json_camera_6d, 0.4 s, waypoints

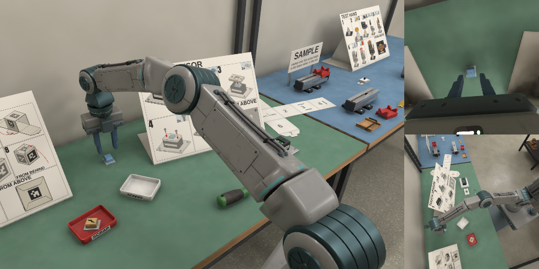R -293 38 1002, -2 84 54, 84 -28 47, 38. Base. Camera 636, 2 -84 -54
{"arm": {"position": [-0.293, 0.038, 1.002], "rotation": [-0.546, -0.461, 0.700, 0.838, -0.279, 0.470], "gripper": 0.038}, "base": [0.000, 0.000, 0.000]}

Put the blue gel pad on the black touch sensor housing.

{"arm": {"position": [-0.297, 0.068, 1.020], "rotation": [-0.554, -0.457, 0.696, 0.833, -0.283, 0.476], "gripper": 0.038}, "base": [0.000, 0.000, 0.000]}
